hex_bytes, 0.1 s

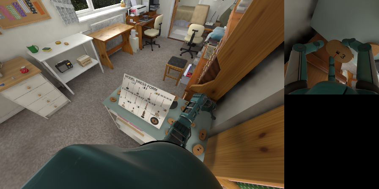R 495 678 386, 32 90 30, -90 18 39, 59, tips 0 -33 152, 35 20 153, -34 20 152. Base. Head 32 52. Camera 1532, 0 79 61, 100 0 0

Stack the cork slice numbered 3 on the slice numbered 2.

78885E7C476170B8E4B2C800800800800800800800800800800800800800800
